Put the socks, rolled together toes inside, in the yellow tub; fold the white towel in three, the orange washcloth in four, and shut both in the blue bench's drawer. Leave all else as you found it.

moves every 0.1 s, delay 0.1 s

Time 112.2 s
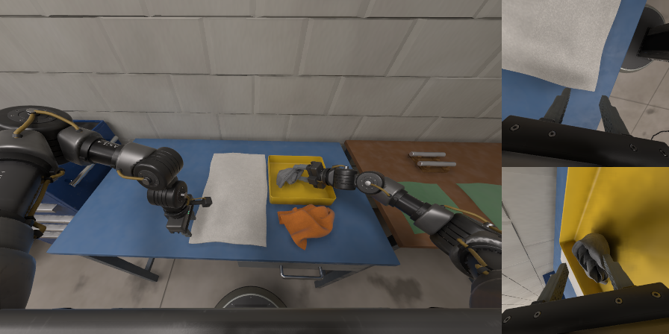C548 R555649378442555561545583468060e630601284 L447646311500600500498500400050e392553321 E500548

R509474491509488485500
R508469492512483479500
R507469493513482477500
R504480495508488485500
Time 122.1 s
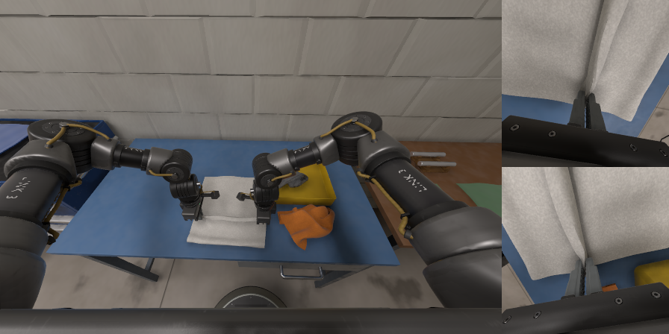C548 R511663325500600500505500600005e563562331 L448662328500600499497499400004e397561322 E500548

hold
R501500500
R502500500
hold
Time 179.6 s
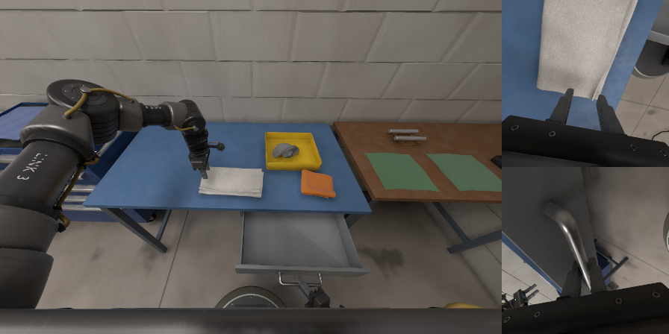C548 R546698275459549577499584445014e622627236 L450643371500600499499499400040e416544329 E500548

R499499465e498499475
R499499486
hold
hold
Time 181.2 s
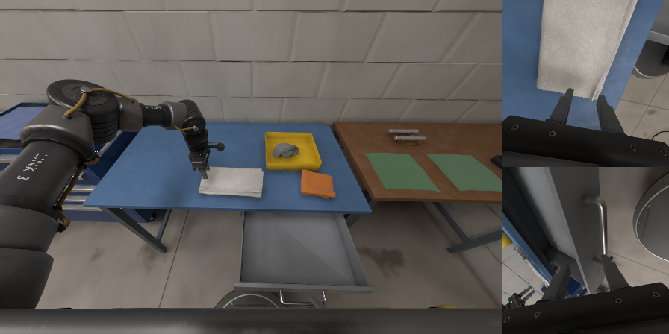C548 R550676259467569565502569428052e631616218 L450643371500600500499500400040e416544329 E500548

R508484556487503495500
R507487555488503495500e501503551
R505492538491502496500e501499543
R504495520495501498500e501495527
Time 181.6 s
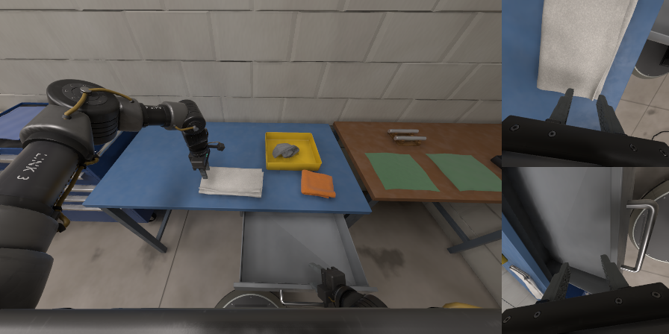C548 R554670282475582552503555416052e634617235 L450643371500600500499500400040e416544329 E500548

R502497510497501499500e503495516
R501498508498501499500e504495514
R501498509498500499500e505493516
R501498510498500499500e507490520
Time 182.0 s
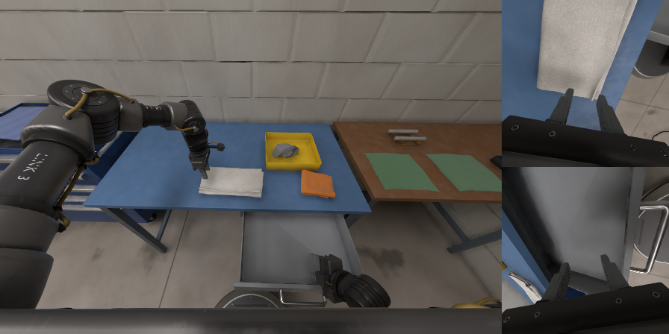C548 R555669287477584548503550414052e635615244 L450643371500600500499500400040e416545329 E500548

R501497511497501499500e508486525
R499497510497501500500e509480534
R500497509498500500500e509475541
R498497509498500500500e506470549
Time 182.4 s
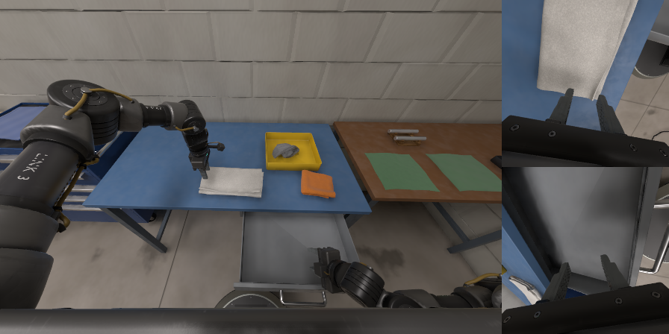C548 R555668292478586546503547412052e638609255 L450643371500600500499500400040e416544329 E500548

R498497508497500500500e501464558
R500497508497500499500e495458566
R501497507496500499500e486453570
R505497507496501498500e478449570
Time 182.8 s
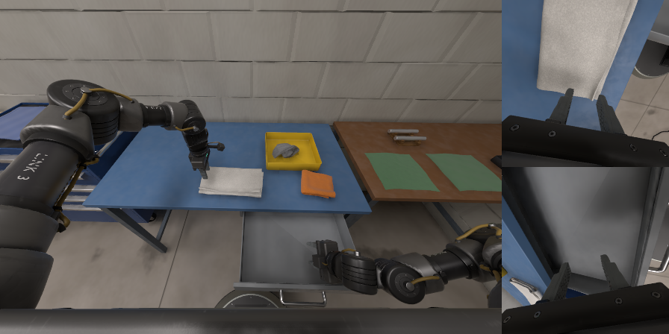C548 R554666296479588543503545411052e638595277 L450643371500600500499500400040e416544329 E500548

R506497507496501498500e471452563
R507497508497501498500e469456554
R507497508497500498500e471462542
R506497509496500498500e475469532
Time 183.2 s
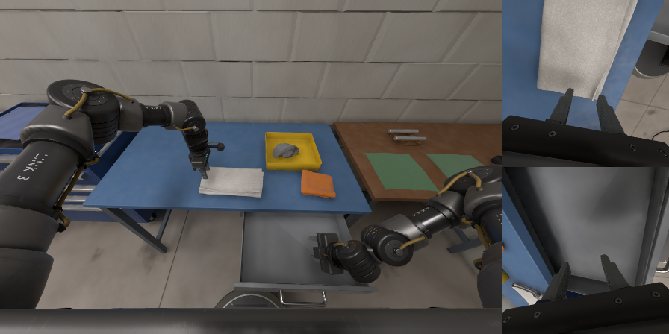C548 R557665300482590540503541409052e629576302 L450643371500600500499500400040e416544329 E500548

R504497509496501499500
R504497509496501499500
R503497509497500498500e482479518
R503496511497500498500e487481513
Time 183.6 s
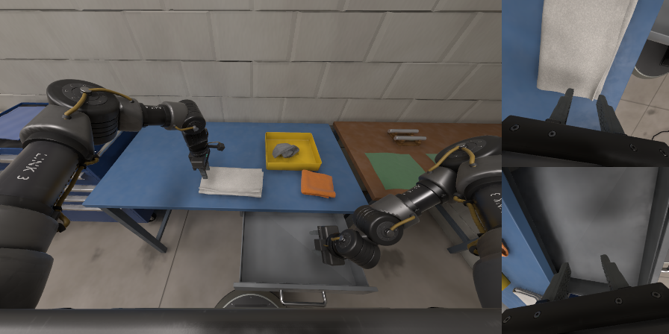C548 R559663305483592536503537407052e621565311 L450643371500600500499500400040e416544329 E500548

R510489522493501497500e492468508
R519479537488503495500e503458500
R526473547486504494500e515462490
R527472549485504494500e517478487
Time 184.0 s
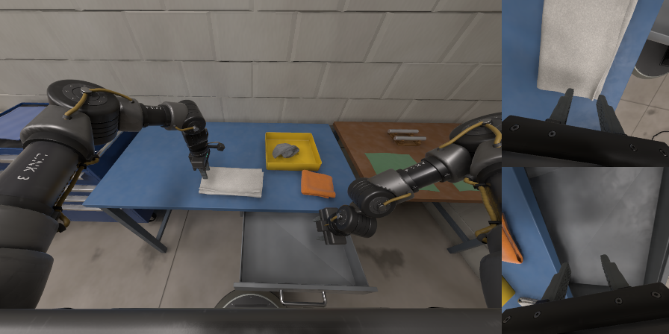C548 R564657317489596525502525403052e620553314 L450644371500600500499500400040e416545329 E500548

R526476550487503495500e511492491
R524479554490502496500e502493498
R520485555492502497500
R518488559494501497500
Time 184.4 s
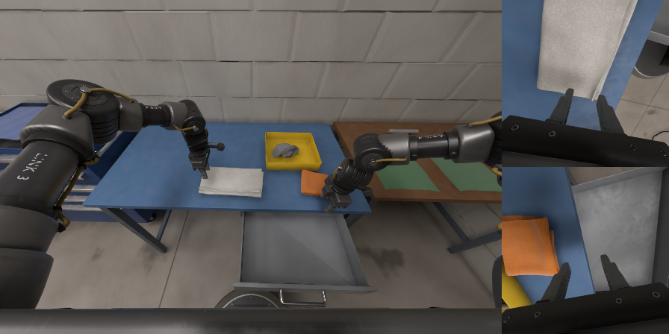C548 R575647339496600508499508400052e624545310 L450643371500600500499500400040e416544329 E500548

R518490560496501497500
R517491558496501498500
R512494540
R505498515
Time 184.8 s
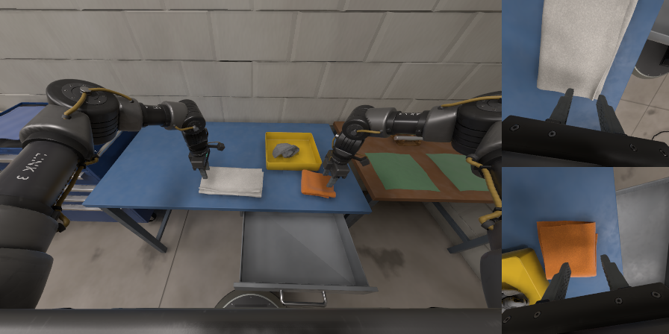C548 R582643364499600500498500400052e614544317 L450643371500600500499500400040e416544329 E500548

hold
hold
hold
hold
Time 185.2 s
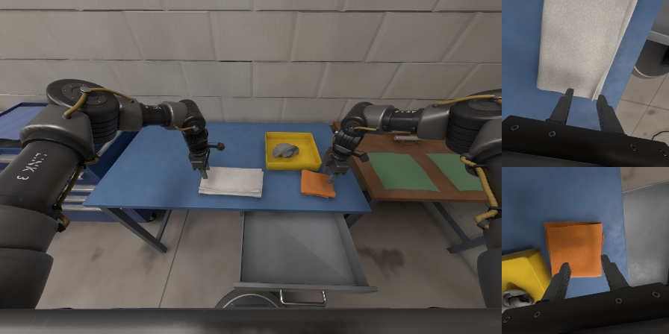C548 R583643365499600501498501400052e612544319 L450643371500600500499500400040e416544329 E500548

R500501501
hold
hold
hold
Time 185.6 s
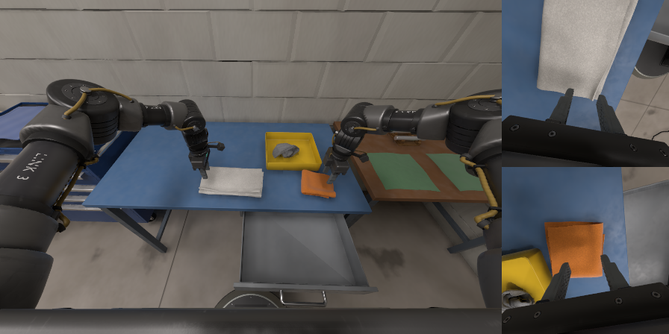C548 R583643365499600501498501400052e612544319 L450643371500600499499499400040e416544329 E500548

R496517499500506500500e493510504
R492533499499512500500e490522507
R491537499500514500500e491526507
R492533499500513500500
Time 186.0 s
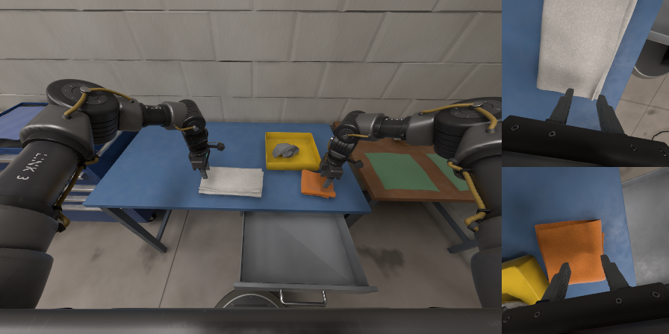C548 R581652365500600500487500401052e610548320 L450643371500600500499500400040e416544329 E500548

R495525499500508500500
R497518499
R498514499
R500512500
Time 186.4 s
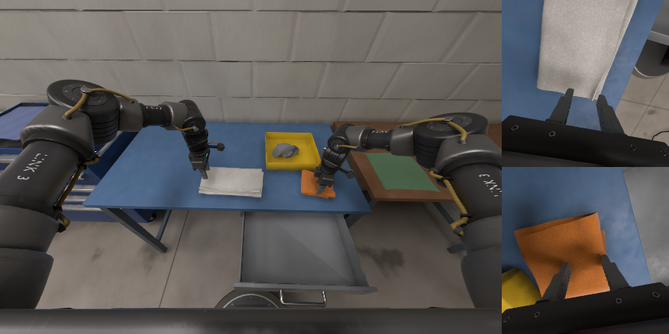C548 R579662365500600500477500403052e606557322 L450643371500600500499500400040e416544329 E500548

R500507500
hold
hold
hold
R500502500500500500490
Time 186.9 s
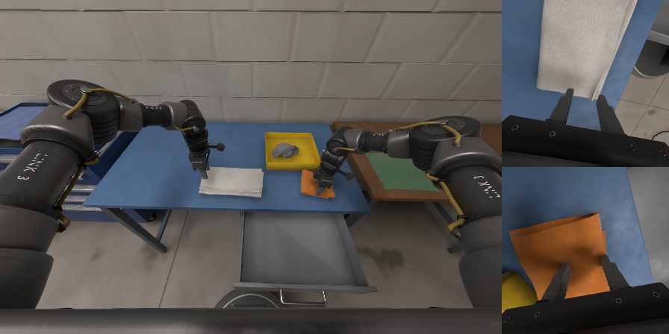C548 R579664365500600500477500403052e606559322 L450643371500600500499500400040e416544329 E500548

R500502500500500500490
R500502500500500500490
R500503499500500500490
R500502499500500500490
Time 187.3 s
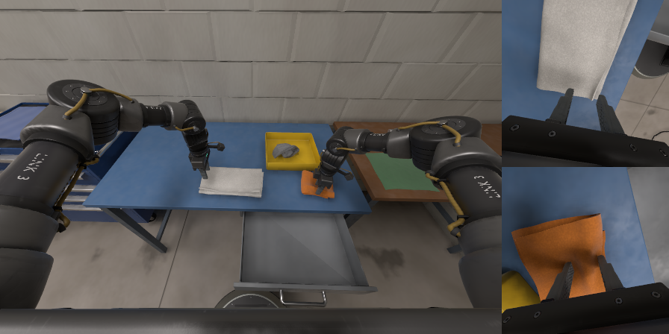C548 R579664365500600501477501403035e606559322 L450643371500600500499500400040e416544329 E500548

R501502499500500500490
R501502499499500500490
R500502499499500500490
R500503499500499500490
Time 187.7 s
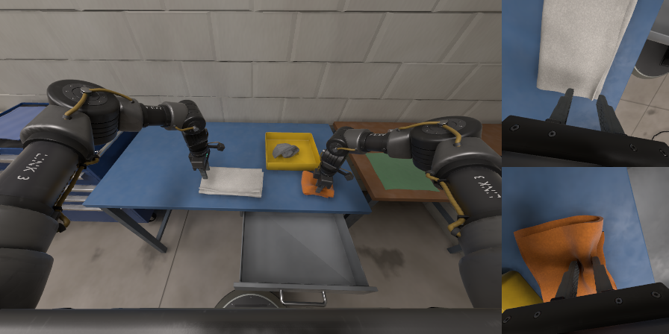C548 R579664365500600501477501403020e606559322 L450643371500600500499500400040e416544329 E500548

R500503499500499500490
R500502499499500500492
R500502499499500500493
R501503499500500500494
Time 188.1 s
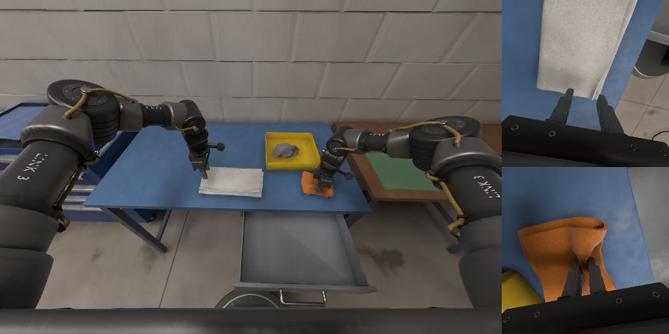C548 R579664365500600501477501403011e606559322 L450643371500600500499500400040e416544329 E500548

R501503499500500500495
R500502499499500500495
hold
hold
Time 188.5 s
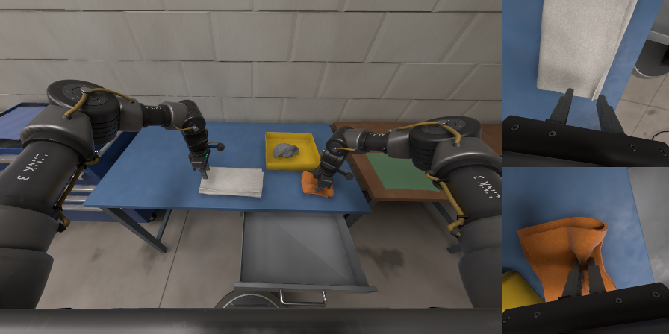C548 R579664365500600500477500403011e606559322 L450643371500600500499500400040e416544329 E500548

hold
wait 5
R501491499
R501480499
R500474499
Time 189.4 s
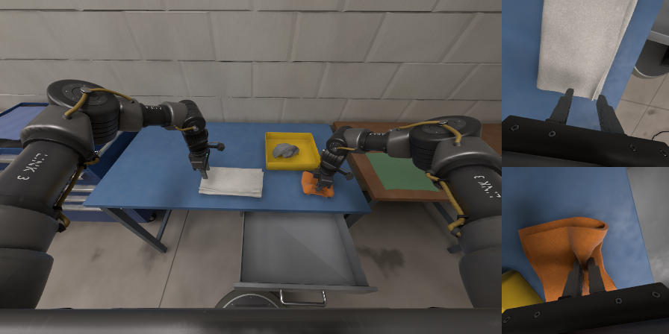C548 R579663365500600500477500403011e606558322 L450643371500600500499500400040e416544329 E500548

R499474499
R499482500
hold
R501500500
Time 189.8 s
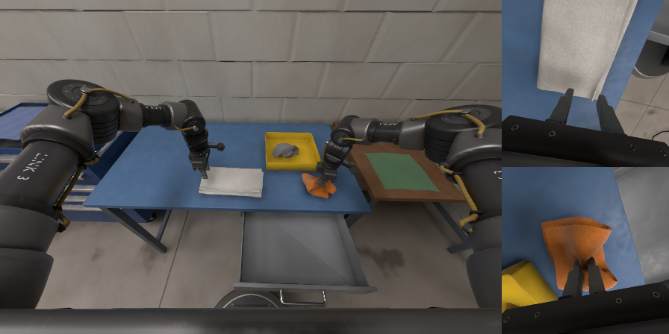C548 R579653365500600500477500403010e608552321 L450643371500600500499500400040e416544329 E500548

hold
hold
hold
R500499499
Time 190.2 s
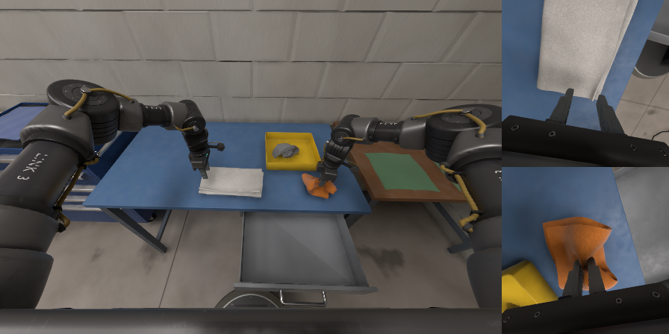C548 R579653365500600500477500403010e608552321 L450643371500600499499499400040e416544329 E500548

R500499499
hold
hold
R494502501501494500500
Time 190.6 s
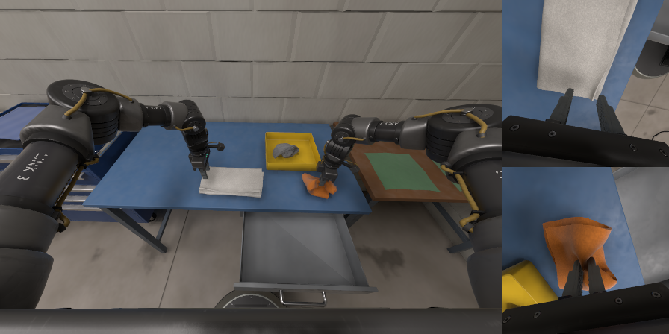C548 R579653364500600500477500403010e608552321 L450643371500600500499500400040e416544329 E500548

R489505501501489500500e491498505
R487507501500488500500
R489507502500490500500
R494509501
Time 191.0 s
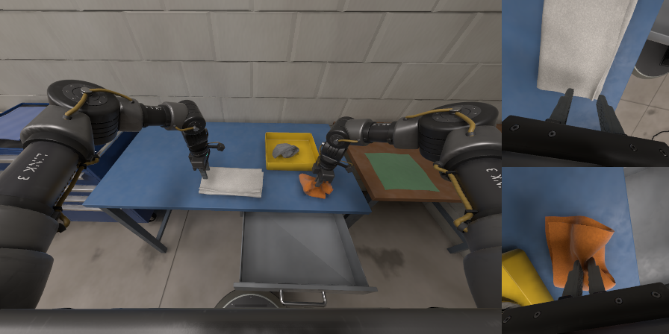C548 R575656365500600500491500400010e605552322 L450644371500600500499500400040e416544329 E500548

R498510500
R500511500500501500500
R501511500500502500500
R501511500
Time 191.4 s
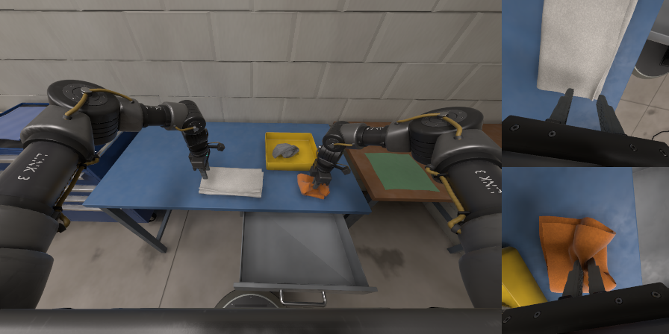C548 R574660365500600500491500400010e603555323 L450644371500600500499500400040e416545329 E500548

R501510500500501500500
R501506500
hold
R500501499
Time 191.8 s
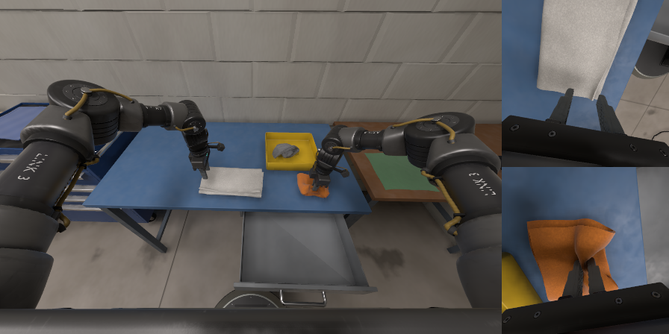C548 R575663365500600500490500401010e603558323 L450644371500600500499500400040e416545329 E500548

R500501499500500500500
R500501500500501500540
R500500500500500500540
R500500500500500500540
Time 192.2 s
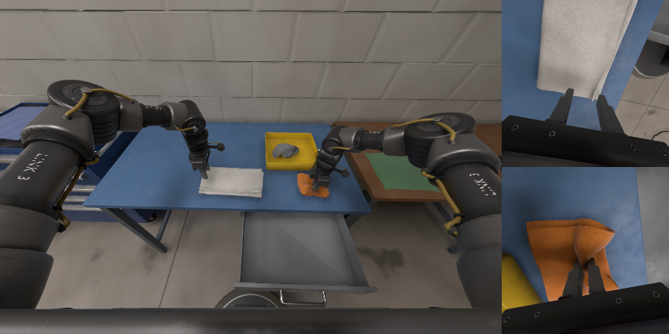C548 R575663365500600500489500401016e603558323 L450644371500600500499500400040e416545329 E500548

R500500500500500500529
hold
hold
hold
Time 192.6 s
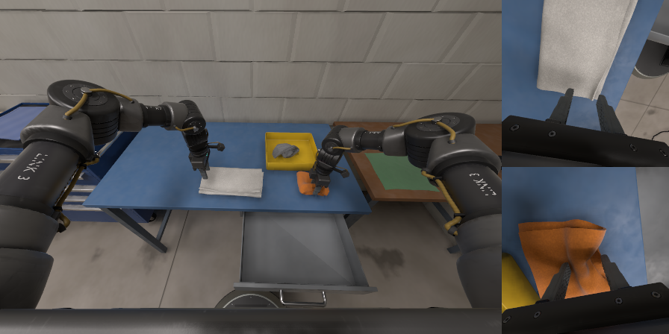C548 R574663365500600500489500401052e603558323 L450644371500600500499500400040e416545329 E500548

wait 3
R500499500
hold
R500497500
R500493500
R500488499
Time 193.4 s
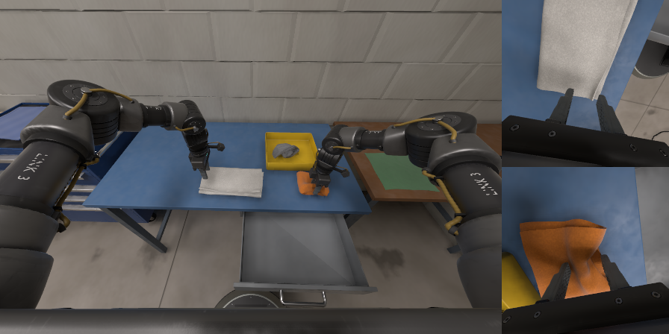C548 R574662365500600500489500401052e603558323 L450644371500600500499500400040e416545329 E500548

R500479498
R500470496
R500465495
R500466495
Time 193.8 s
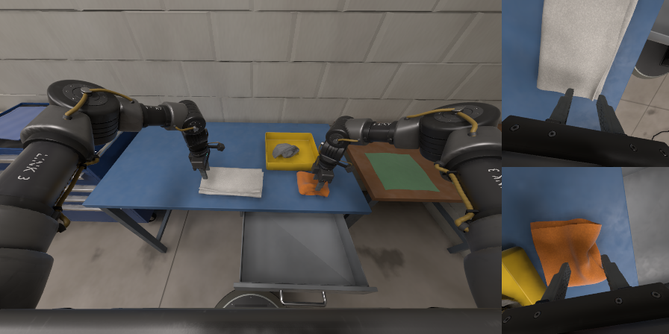C548 R574652364500600501489501401052e606552322 L450644371500600499499499400040e416545329 E500548

R500478497e502483498
hold
hold
hold
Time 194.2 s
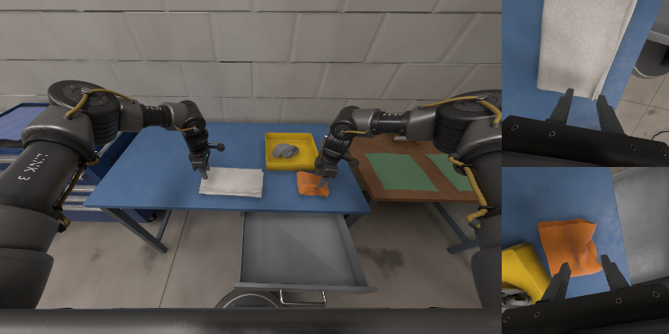C548 R574645363500600500489500401052e608545321 L450644371500600500499500400040e416545329 E500548

hold
hold
R495502504501516499496
R490505508502532498500
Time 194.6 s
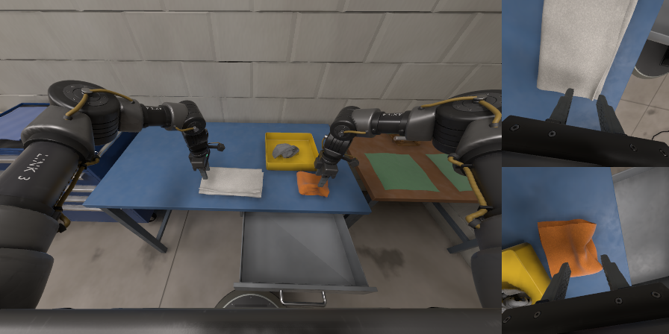C548 R574645363500600500486500401052e608545321 L450644371500600500499500400040e416545329 E500548

R488507510502538497500
R489507510502539497500
R489507510503539497500
R489506509503539497500e480510507
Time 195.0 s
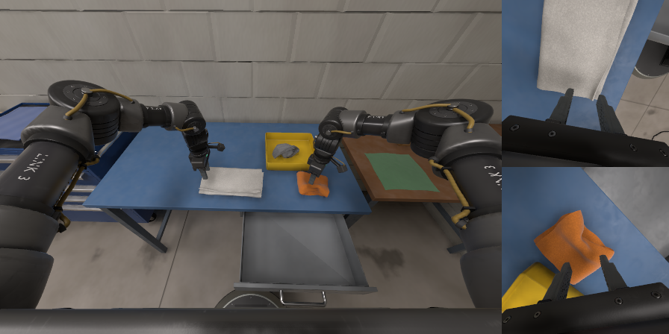C548 R570648367505600502435505424048e602551324 L450644371500600499499499400040e416545329 E500548

R489507509502538497500e476511508
R489506509502538497500e475510508
R489508508503539497500e474507508
R490510508503538497500e474508506
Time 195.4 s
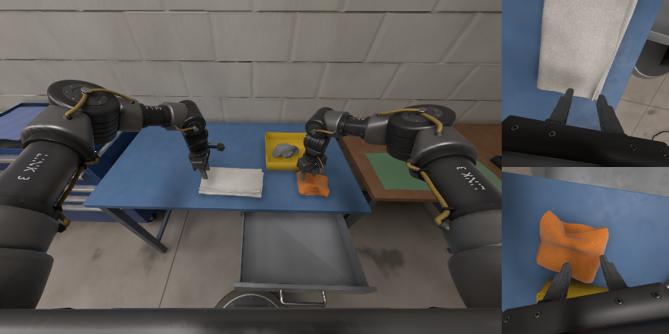C548 R565651372511599501404510472048e592555327 L450644371500600500499500400040e416544329 E500548

R494516505502530498500
R497522502501520498500
R499522501501510499500
R500518500501503500500
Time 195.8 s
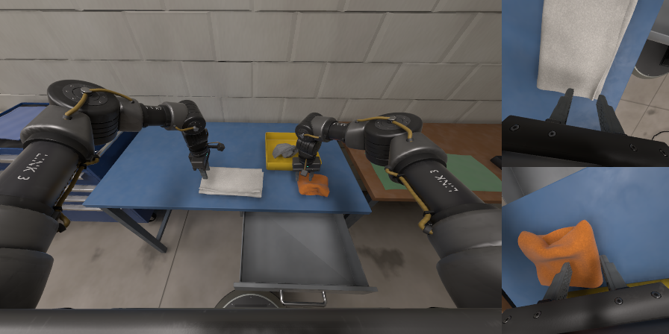C548 R562659373514599498402514512048e582561329 L450644371500600500499500400040e416545329 E500548

R500514500
R500511500
R500507499500500500500
R500503500
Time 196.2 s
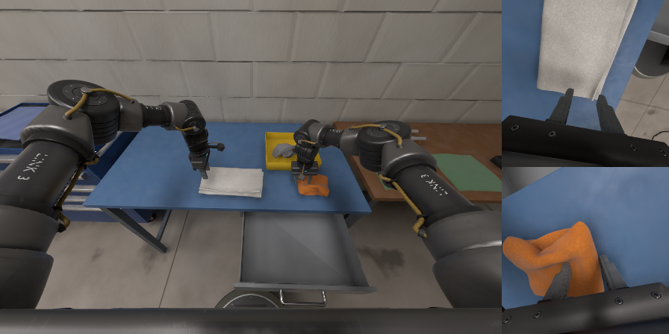C548 R562664373514599498402514513048e580566329 L450644371500600500499500400040e416545329 E500548

hold
hold
R500501500500500500490
R500501500500500500490
R500501500500500500490
